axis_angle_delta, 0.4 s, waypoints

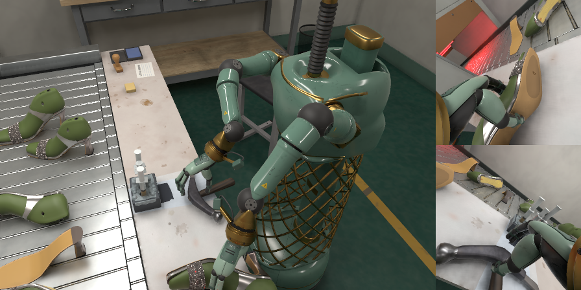R 459 128 45, 12 16 -98, 98 -17 9, 55, tips 13 6 105, 17 74 106, 3 73 105. L 473 393 38, 0 0 -100, -72 -69 0, 46, tips 13 -11 104, 18 -69 105, 4 -70 105. Camera 608 736 773, -25 -70 -67, -94 33 0

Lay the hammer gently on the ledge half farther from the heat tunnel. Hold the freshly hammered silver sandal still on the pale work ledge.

right position: -0.1 0.2 -2.4; rotation: -0.30 0.07 0.95 7.4; gripper: 5.7; thumb: 0.0 -0.1 0.0; index: 0.1 0.0 0.0; middle: 0.0 0.1 0.0
left position: 0.0 0.0 0.0; rotation: 0.10 -0.01 -1.00 0.6; gripper: 3.1; thumb: 0.4 -4.0 -1.4; index: -0.1 2.7 -0.7; middle: 0.0 1.5 -0.4
